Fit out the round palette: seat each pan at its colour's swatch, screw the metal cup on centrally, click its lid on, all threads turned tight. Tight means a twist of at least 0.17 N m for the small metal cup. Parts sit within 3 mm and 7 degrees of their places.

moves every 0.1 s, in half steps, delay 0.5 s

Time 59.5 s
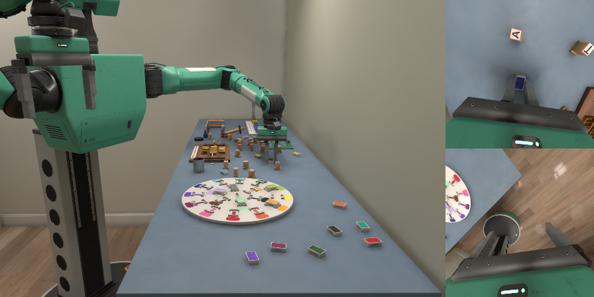C515 R427523398500600500448500415110e337484382 L547595559501600499401501513018e506519641

L499498502
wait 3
L499484502
L497466500
L495444496500496500500
Re503500500 L488430487502490501500e504480495
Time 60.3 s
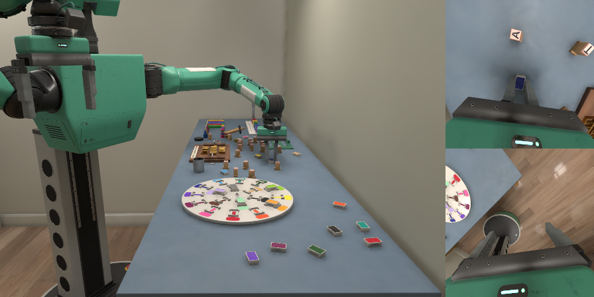C515 R427523398500600500448500415110e337484382 L547595559501600499401501513018e505519641

L462442456502478501500e517478478
L435464422500468500500e530482460
L423484406500464500500
L420494403499462502500
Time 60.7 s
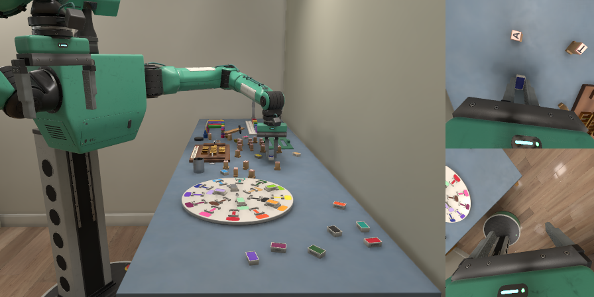C515 R427523398500600500448500415110e337484382 L547590559501600499401501512018e505519641

L417498404499460502500
L418498405499460502500e544488413
L418500405499462502500
L418500405500462500500
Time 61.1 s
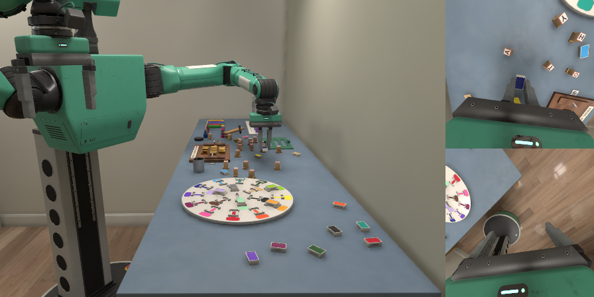C515 R427523398500600500448500415110e337484382 L537579546501600499400501493018e508515637

L418498405500460500500
L420498403499460502500e526492379
L421498405499462502500
L424500410500464500500
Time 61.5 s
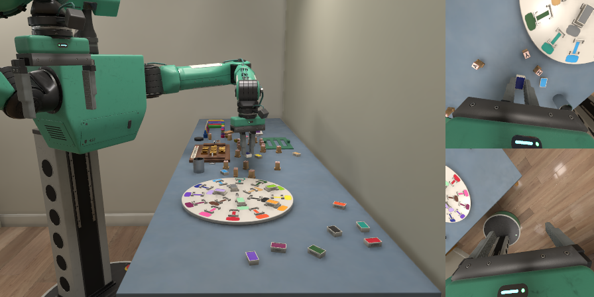C515 R427523398500600500448500415110e337484382 L519579525501600499407500464018e518513620

L432508422498468499500
L446516440497472500500
L468524464497480500500
L485530484499488502500e498512472
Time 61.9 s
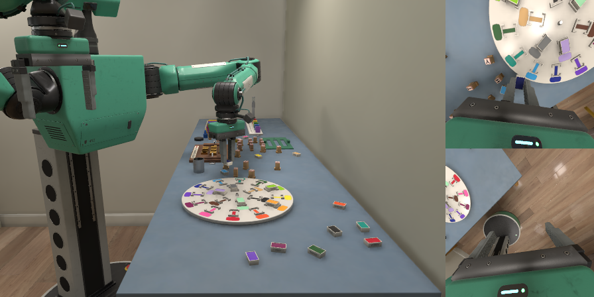C515 R427524398500600500448500415110e337484382 L501579503501600500421500438018e525511595

L495526496e499508486
L499518502500498500500e499512492
L499512504
L500508503
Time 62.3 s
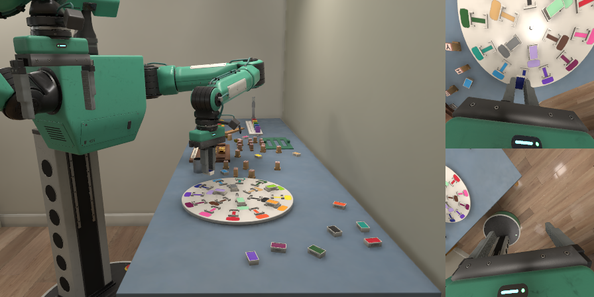C515 R427524398500600500448500415110e337484382 L488582486501600499438500422018e526512572

hold
hold
hold
hold
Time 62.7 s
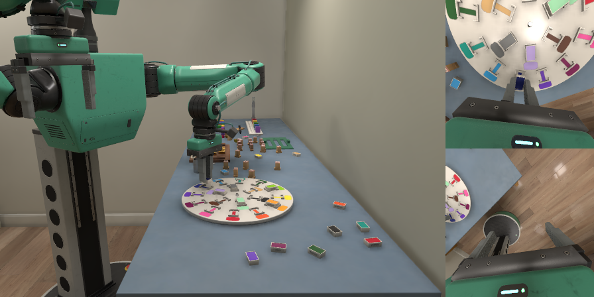C515 R426524398500600500448500415110e337483382 L486588485500600499441500419018e526515568

hold
L499500504
L500500506
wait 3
L499504502498500499500
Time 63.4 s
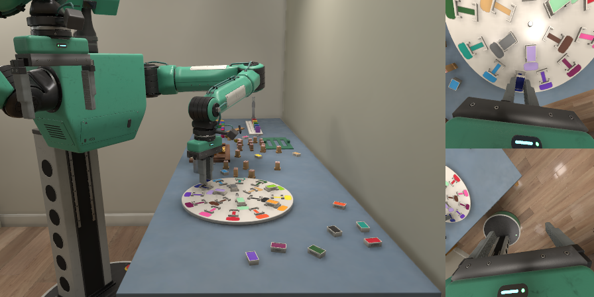C515 R427524398500600500448500415110e337483382 L487588485500600499441500420018e526516568

L500510500
L500512503
L500510503
L500508503
L499506502500500500511
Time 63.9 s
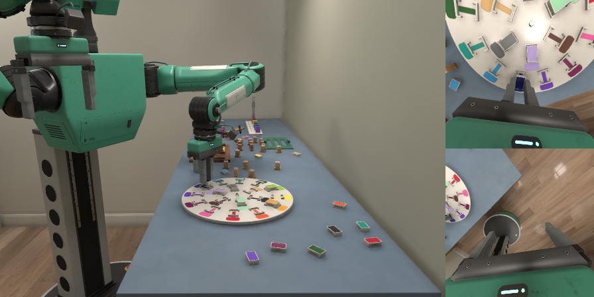C515 R427524398500600500448500415110e337483382 L487588485500600499441500419018e526516568

hold
hold
hold
hold
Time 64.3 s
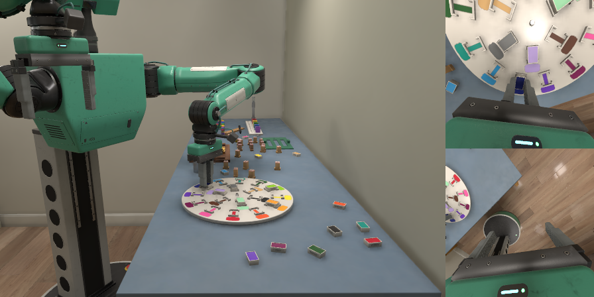C515 R427524398500600500448500415110e337483382 L487591485501600499441499419018e526517568

hold
L500486503
L500470506500502500500
L506454521500508500500
L513448540500516500500
L523462574500526500500
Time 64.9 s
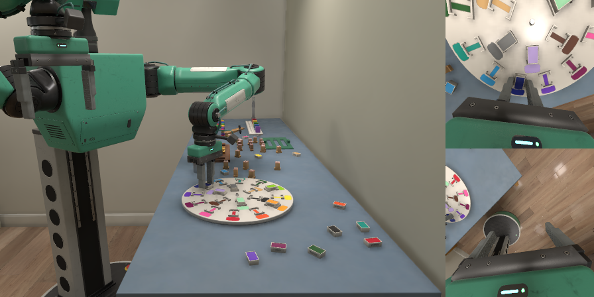C515 R427524398500600500448500415110e337483382 L487592485501600499441500419029e526518568

L534482601500532500500e496488611
L539494614500534500500e489496628
L537498612500534500500e479502628
L531502596500528500500e475504608
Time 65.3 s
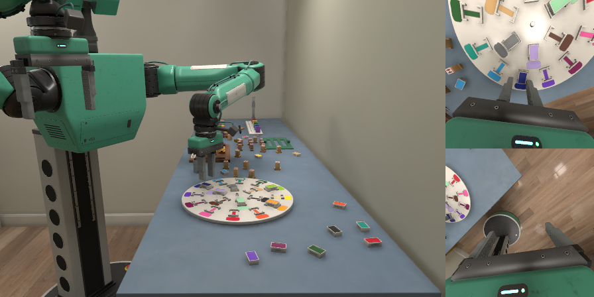C515 R427524398500600500448500415110e337483382 L488585488501600499437500422029e527515570

L524504576502522501500e476506588
L516510554502518501500
L509516535501512498500
L504518517
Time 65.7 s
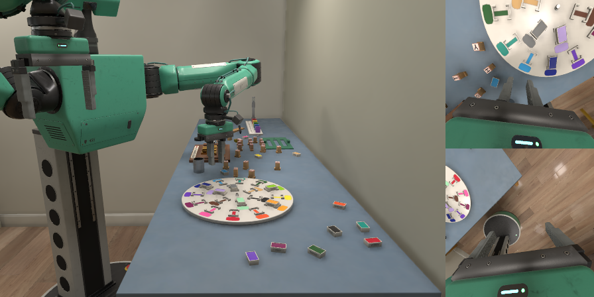C515 R427523398500600500448500415110e337484382 L496581513501600498418500443029e524512601

L502516504
L500512500500500500500
L499506502
hold
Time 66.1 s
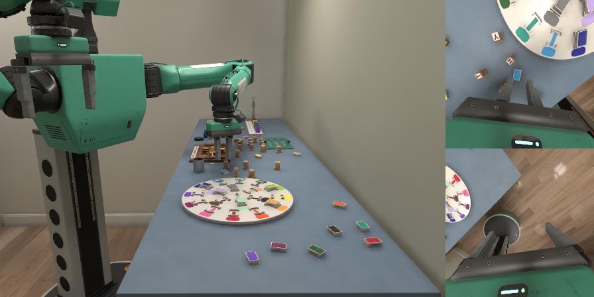C515 R427523398500600500448500415110e337484382 L501583526501600499411500454029e520514616

L499500502
hold
hold
hold
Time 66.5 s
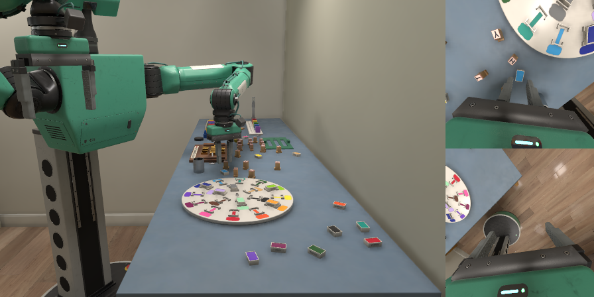C515 R427524398500600500448500415110e337484382 L501586526501600499411500455029e519515616

hold
hold
L498498499
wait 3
L497512503
L497526503
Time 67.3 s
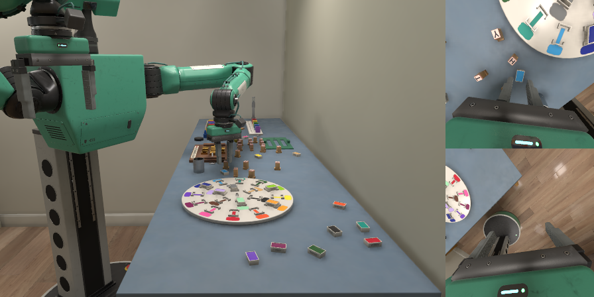C515 R427524398500600500448500415110e337484382 L501586526501600499411500455029e520515616

L500530503
L500530503502500501500
L499522502
L499512502
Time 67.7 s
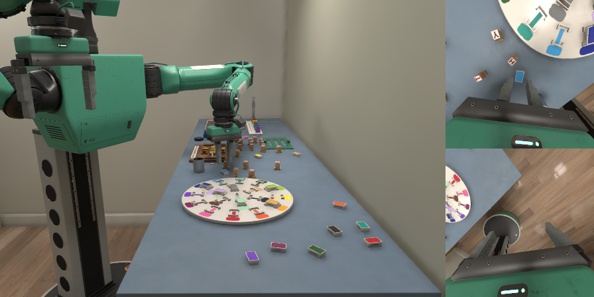C515 R427524398500600500448500415110e337484382 L501588526501600499411500455029e520516616

L499506502
hold
L499498502
L499498502498500499484
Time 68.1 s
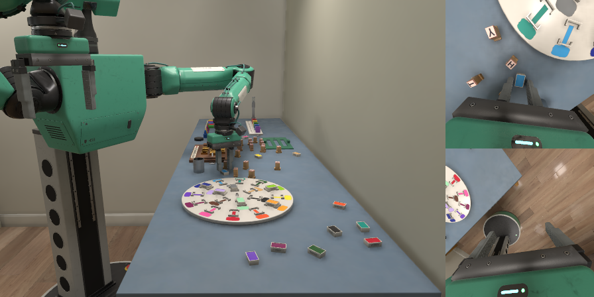C515 R427524398500600500448500415110e337484382 L501594526500600500411500455029e520519615

hold
L499498502
hold
hold
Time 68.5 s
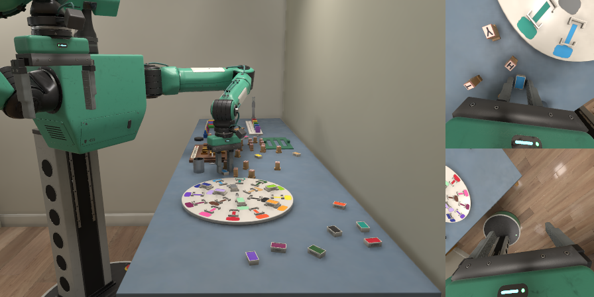C515 R427524398500600500448500415110e337484382 L501595526500600500411500455029e520519615

L499498502500500500493
L499498502500500500504
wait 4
L499486502
Re503498500 L499470502e501482498
L498450499e499474502
L498436490e501470493
L494442455500504500500
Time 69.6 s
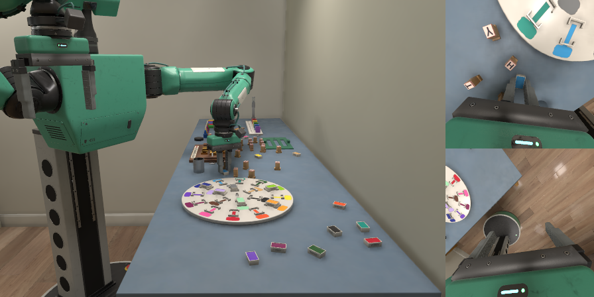C515 R427524398500600500448500415110e337484382 L501595526501600499411500455018e520519615

L491460416
L492482397502504501500
L490498396500506500500
L490512414e515502407
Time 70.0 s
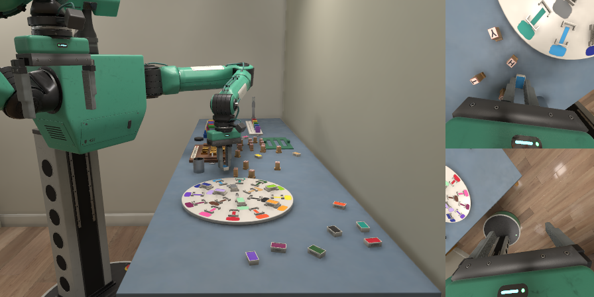C515 R427524398500600500448500415110e337484382 L501589526501600499411500455018e520516616

L493520438498502499500e508508430
L496524465498502499500e504512459
L498528487e501516480
L500522500e501512496
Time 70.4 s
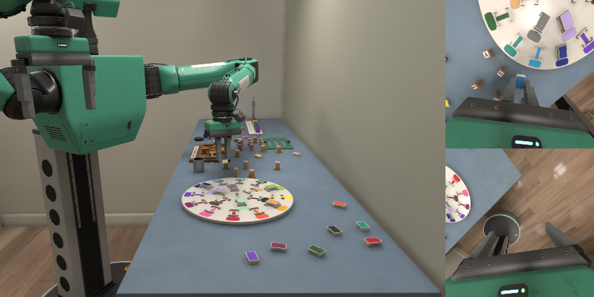C515 R427524398500600500448500415110e337484382 L500579510500600500410500457018e525511599

L500518503
L499510502
L499506502
hold
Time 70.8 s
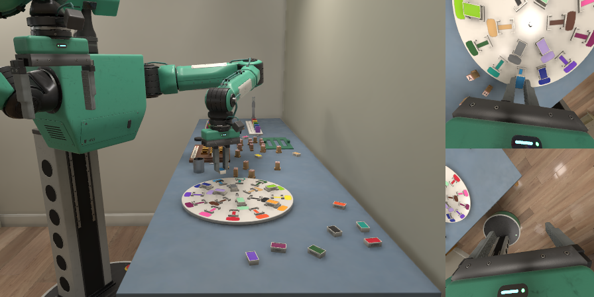C515 R427524398500600500448500415110e337484382 L498584495500600500409500459018e527513582

L500500503
hold
hold
hold
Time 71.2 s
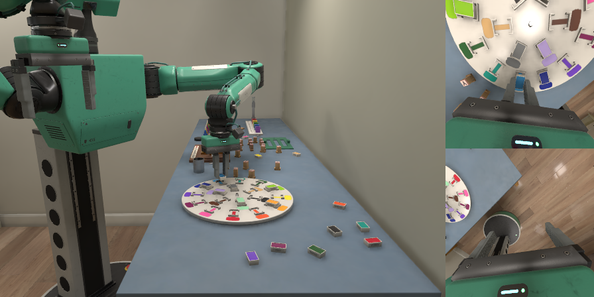C515 R427524398500600500448500415110e337484382 L498588494500600499409500460018e527515581

hold
L500504503498502499500
L499510504
L499512504
L499510502
L499508502
L499506502500500500511
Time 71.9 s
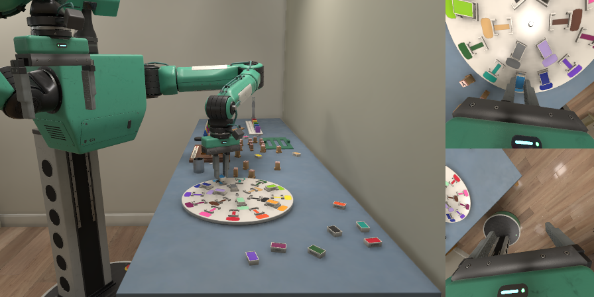C515 R427524398500600500448500415110e337484382 L498588494501600499408500460018e527515582

hold
hold
L500500503
hold
